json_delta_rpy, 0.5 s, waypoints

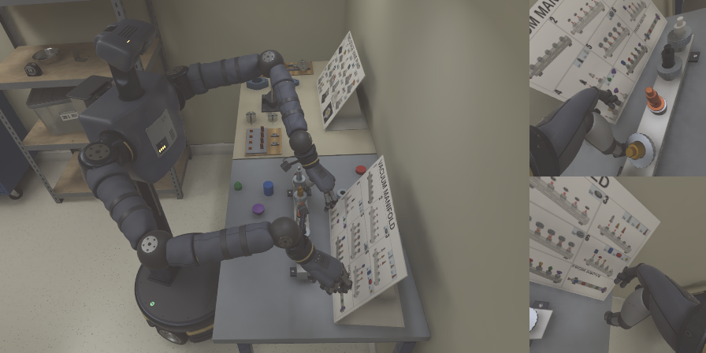R 739 -261 153, 0 0 -100, 100 3 0, 58, tips 15 11 124, 24 83 125, 6 84 125, -10 40 66, -21 39 60. L 624 74 80, -10 -3 -99, -94 32 9, 75, tips 5 0 123, 24 -89 125, 6 -89 125, -10 -40 66, -22 -39 59. Base. Camera 832 -792 1062, -30 65 -69, 93 35 -7

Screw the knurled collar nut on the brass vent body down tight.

{"right": {"position": {"x": -0.2, "y": -1.9, "z": -0.2}, "rotation": {"roll": 0.2, "pitch": 0.2, "yaw": 0.0}, "thumb": {"thumb_x": 0.1, "thumb_y": -0.2, "thumb_z": 0.0}, "index": {"index_x": 0.0, "index_y": 0.2, "index_z": 0.0}, "middle": {"middle_x": 0.0, "middle_y": 0.2, "middle_z": 0.0}, "ring": {"ring_x": -0.1, "ring_y": -0.4, "ring_z": -0.5}, "little": {"little_x": 0.3, "little_y": 0.0, "little_z": 0.1}}, "left": {"position": {"x": -35.7, "y": -24.2, "z": 6.0}, "rotation": {"roll": 5.5, "pitch": -10.7, "yaw": -0.3}, "grip": 0.73, "thumb": {"thumb_x": 15.8, "thumb_y": -4.5, "thumb_z": 1.3}, "index": {"index_x": 0.0, "index_y": -0.2, "index_z": 0.0}, "middle": {"middle_x": 0.0, "middle_y": -0.2, "middle_z": 0.0}, "ring": {"ring_x": 0.0, "ring_y": 0.0, "ring_z": 0.1}, "little": {"little_x": 0.4, "little_y": 0.0, "little_z": -0.6}}, "base": {"forward": 0.3, "left": 0.0, "turn_left": -0.1}}
